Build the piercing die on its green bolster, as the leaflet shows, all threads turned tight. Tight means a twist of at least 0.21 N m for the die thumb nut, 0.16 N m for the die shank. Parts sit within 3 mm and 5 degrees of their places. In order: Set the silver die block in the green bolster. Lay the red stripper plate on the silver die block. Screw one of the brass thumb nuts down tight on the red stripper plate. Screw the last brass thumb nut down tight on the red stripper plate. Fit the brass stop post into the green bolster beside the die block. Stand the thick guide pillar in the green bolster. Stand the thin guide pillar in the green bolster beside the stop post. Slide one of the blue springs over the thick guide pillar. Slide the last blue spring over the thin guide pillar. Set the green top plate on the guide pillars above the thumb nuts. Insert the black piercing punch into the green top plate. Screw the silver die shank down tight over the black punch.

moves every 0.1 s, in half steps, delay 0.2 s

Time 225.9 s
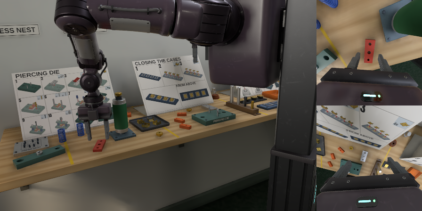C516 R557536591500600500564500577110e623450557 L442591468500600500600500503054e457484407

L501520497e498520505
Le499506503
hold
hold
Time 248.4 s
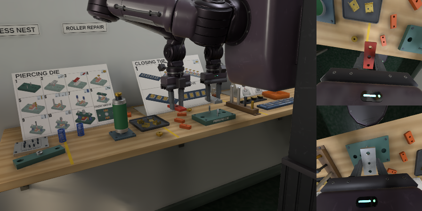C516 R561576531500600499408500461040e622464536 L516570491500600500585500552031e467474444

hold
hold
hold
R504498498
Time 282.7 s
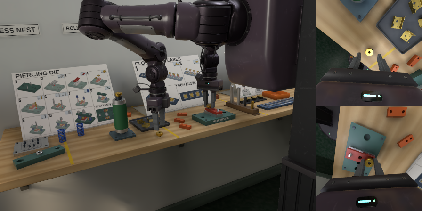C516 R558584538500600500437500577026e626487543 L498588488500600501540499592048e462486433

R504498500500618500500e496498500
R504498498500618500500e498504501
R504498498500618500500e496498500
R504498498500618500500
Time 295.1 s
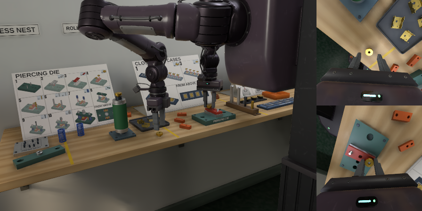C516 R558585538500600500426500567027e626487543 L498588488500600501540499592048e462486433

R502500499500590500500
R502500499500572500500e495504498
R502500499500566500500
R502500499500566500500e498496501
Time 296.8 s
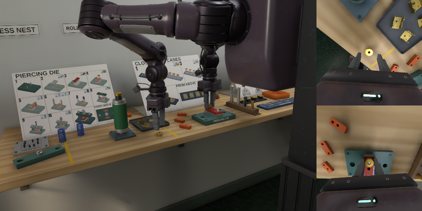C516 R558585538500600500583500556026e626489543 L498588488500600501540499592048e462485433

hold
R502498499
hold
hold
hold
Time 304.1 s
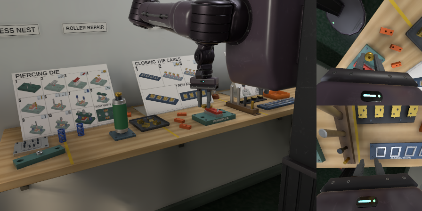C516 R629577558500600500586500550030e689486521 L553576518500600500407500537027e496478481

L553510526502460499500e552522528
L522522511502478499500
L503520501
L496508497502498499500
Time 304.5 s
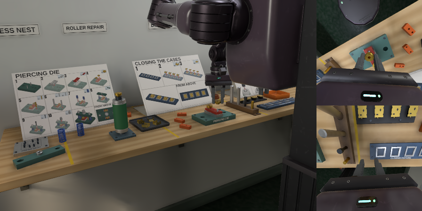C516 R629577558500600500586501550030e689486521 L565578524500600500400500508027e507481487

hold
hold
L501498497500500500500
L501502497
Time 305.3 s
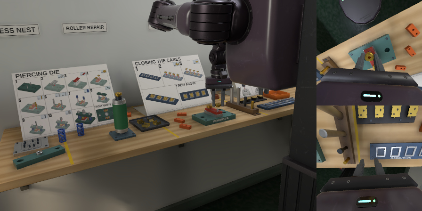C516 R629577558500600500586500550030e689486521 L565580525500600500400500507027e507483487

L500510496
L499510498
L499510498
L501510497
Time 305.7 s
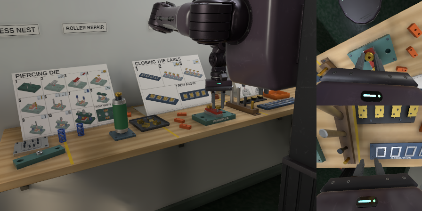C516 R629577558500600500586500550030e689486521 L565583525500600500400500507027e507485488

L501506497
L501498497
hold
hold
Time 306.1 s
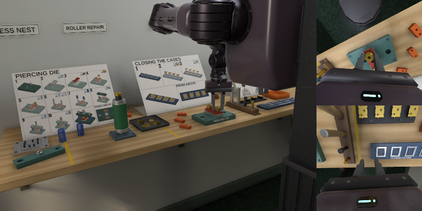C516 R629577558500600500586500550030e689486521 L564583525500600500400500507027e507485488

hold
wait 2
L501498497500550500500
L501498497500600500500
L503498496500616500500e520466503
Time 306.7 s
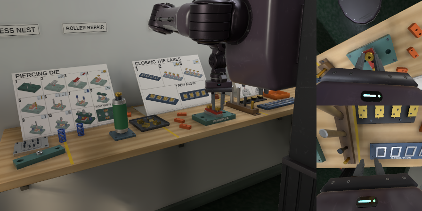C516 R629577558500600500586500550030e689486521 L564583525500600500401500511027e508484488

L501498497500616500500
L501498497500618500500e523462501
L501498497500620500500
L501498497500618500500e527464499
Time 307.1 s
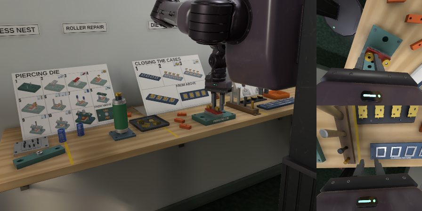C516 R629577558500600500586500550030e689485521 L565584525500600500445500584027e511476488

L501498497500618500500
L501498497500618500500e533464498
L501498497500618500500e527476499
L501498497500618500500e509492500
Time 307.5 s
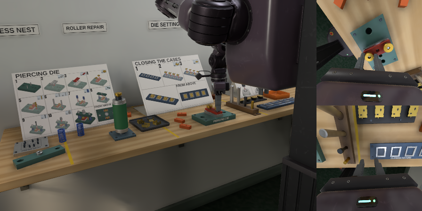C516 R629577558500600500586500550030e689486521 L565584524500600500532500595027e517468487

L499498498500618500500e507496501
L499498498499618498500e507498501
L499498498500618500500e501504502
L499498498502618499500e501504502
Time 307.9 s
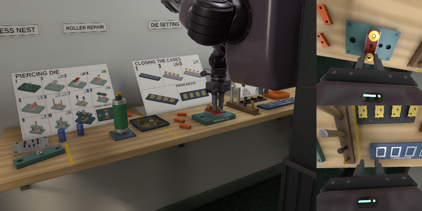C516 R629577558500600500586500550030e689486521 L565584524500600500594500534027e519466487

L499498498500618500500e501504502
L499498498500618500500e501504502
L499498498499618498500e501504502
L500498500499618498500e500500500
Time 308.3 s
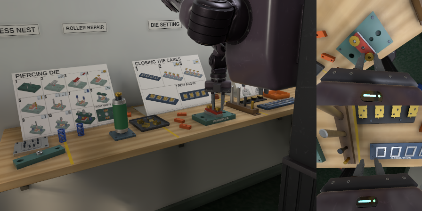C516 R629577558500600500586500550030e689486521 L564584524499600500585500447027e519466487

L502498499499618498500e498504501
L502498499501618497500e498506501
L502498499499618498500e498504501
L502498499500618500500e504504503
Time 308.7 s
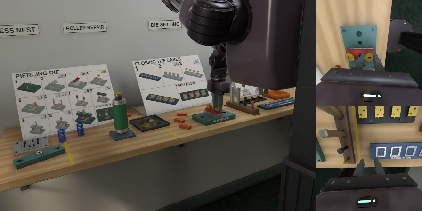C516 R629577558500600500586500550030e689486521 L564584524499600500512500401027e519466487

L502498499500610500500
L501498497499568498500
L501498497499524498500
L501498497500504500500
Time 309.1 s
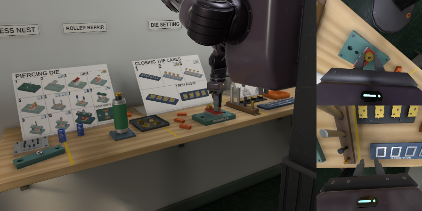C516 R629577558500600500586500550030e689486521 L564584525500600500435500424027e520465487

hold
L501498497500500500510
hold
hold
hold
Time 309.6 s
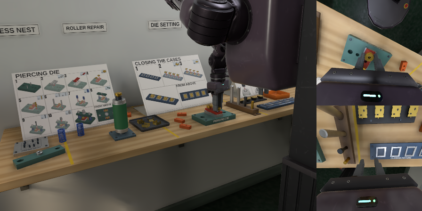C516 R629577558500600500586500550030e689486521 L564584525500600500432500427027e521465487

hold
hold
L498500496500490500500
L498500496500450500500e472536506
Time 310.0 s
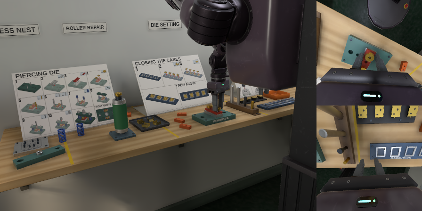C516 R629577558500600500586500550030e689486521 L565584525500600500432500427037e521464487

L500500496500406500500
L498500496500386500500
L499498498500384500500
L499498498501384502500
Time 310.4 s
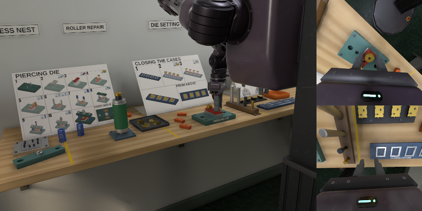C516 R629577558500600500586500550030e689486521 L565584524500600500474500404037e514472488

L499498498501384502500
L498498496500384500500e489526501
L498500496500384500500
L500500496501382502500
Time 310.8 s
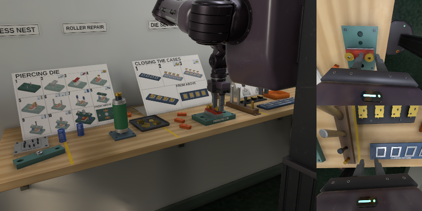C516 R629577558500600500586500550030e689486521 L565584525500600499558500419037e510480488

L501498497500382500500
L499498498500384500500e496524500
L498500496501384502500e503500501
L500498496501384502500e503498501
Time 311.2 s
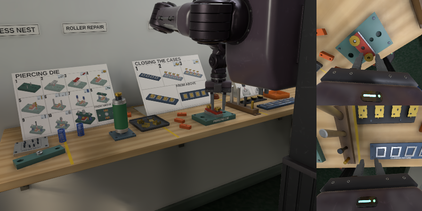C516 R629577558500600500586500550030e689486521 L565584525500600499600500494037e507486488

L501498497500384500500e501502502
L499498498500382500500e498502501
L499500498500382500500e503504501
L498500496500384500500e503496501
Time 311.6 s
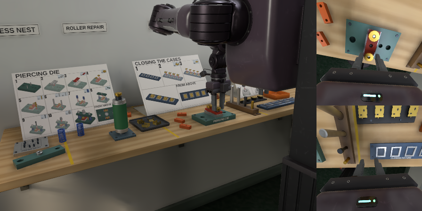C516 R629577558500600500586500550030e689485521 L565583525500600500568500574037e507486488

L499496498500384500500e505496502
L501498497500382500500e505498502
L500500496500382500500e505502502
L498498496500384500500e503504501
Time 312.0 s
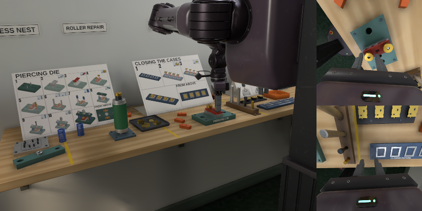C516 R629577558500600500586500550030e689486521 L565584525500600500486500599037e507486488

L498498496500384500500e503500501
L498500496500382500500
L499498498500390500463e498522501
L499500498500432500500
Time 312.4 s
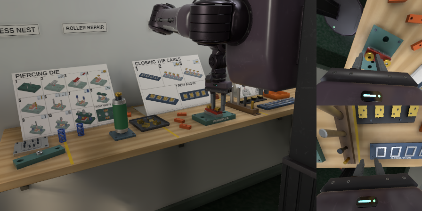C516 R629577558500600500586500550030e689486521 L565584525500600500414500551037e507487488

hold
L500500496500498500500
hold
hold
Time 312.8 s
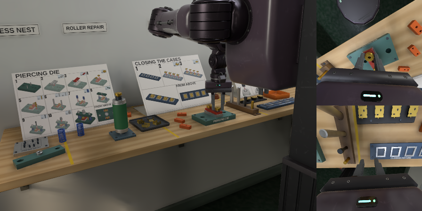C516 R629577558500600500586500550030e689486521 L564584525500600500401500512027e506489488

L500498496500508500500
L500498496500550500500
L500498496500594500500
L500498496500614500500e515464503
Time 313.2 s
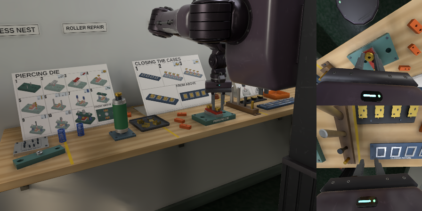C516 R629577558500600500586500550030e689486521 L564584525500600500404500528027e507488488

L500498496500618500500
L500498496500620500500
L500498496500618500500e522466502
L498498496500618500500
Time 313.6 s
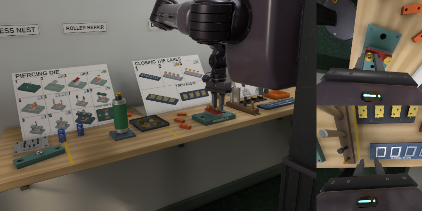C516 R629577558500600500586500550030e689485521 L565584525500600500461500592027e509480488

L499498498500618500500e530460500
L499498498500618500500
L499498498500618500500
L499498498500618500500
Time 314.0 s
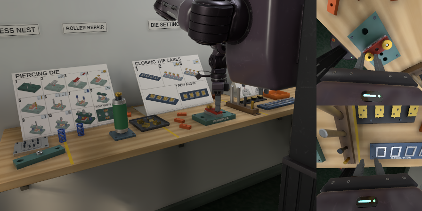C516 R629577558500600500586500550030e689486521 L565584524500600500547500588027e515471488

L499498498500618500500e522480499
L500498500500618500500e512494500
L500498500500618500500e503500501
L500498500502618499500e501504502
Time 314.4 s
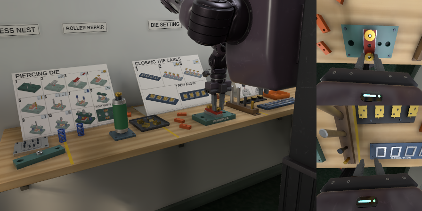C516 R629577558500600500586500550030e689486521 L564584524500600499598500518027e518467487

L500498500502618499500e504504503
L502498499500618500500e504504503
L502498499502618499500e501504502
L502498499501618497500e498506501
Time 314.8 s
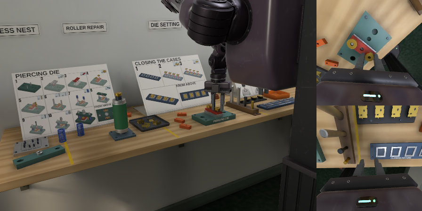C516 R629577558500600500586500550030e689486521 L564584524499600499575500434027e519467487

L502498499499618498500e503502501
L502498499500618500500e504504503
L504498498499618498500e501504502
L504498498499618498500e501504502
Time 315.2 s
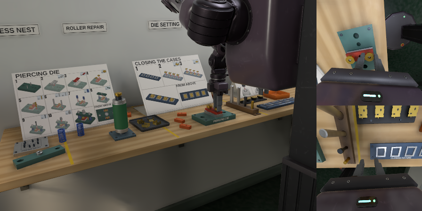C516 R629577558500600500586500550030e689486521 L564584524499600500495500400027e519467487

L503498496499610498500
L503498496499568498500e509494500
L503498496500524500500
hold
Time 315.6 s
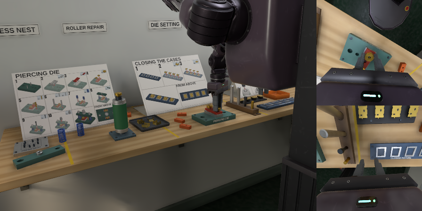C516 R629577558500600500586500550030e689486521 L564584525500600500429500429027e520465487

hold
L498498496
hold
hold
hold
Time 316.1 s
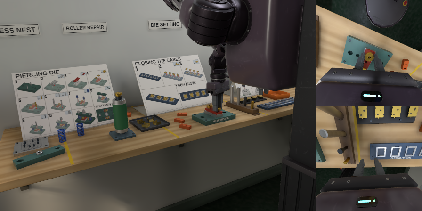C516 R629577558500600500586500550030e689486521 L564584525500600500428500431027e520465487

L499498498500500500510
L499498498500500500509
hold
hold
hold
